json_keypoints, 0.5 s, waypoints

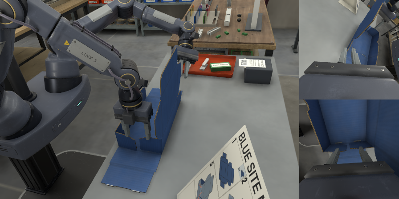R 487 -76 83, 1 0 -100, 100 -1 1, 62. L 568 278 114, 9 -84 -54, -86 -33 38, 14. Base. Camera 750 -603 618, -30 77 -57, 95 30 -9
{"right": {"points": [485.1, -76.8, 202.8, 445.7, -75.8, 82.2, 528.0, -76.6, 83.4]}, "left": {"points": [557.3, 378.1, 179.2, 553.0, 272.2, 120.5, 582.7, 283.7, 107.6]}, "base": [0.0, 0.0, 0.000]}

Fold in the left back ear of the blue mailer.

{"right": {"points": [488.1, -77.5, 191.8, 446.0, -76.8, 71.9, 529.9, -77.5, 71.8]}, "left": {"points": [575.9, 352.1, 150.7, 583.5, 264.5, 68.4, 597.3, 276.1, 59.8]}, "base": [-0.2, 0.1, 0.000]}
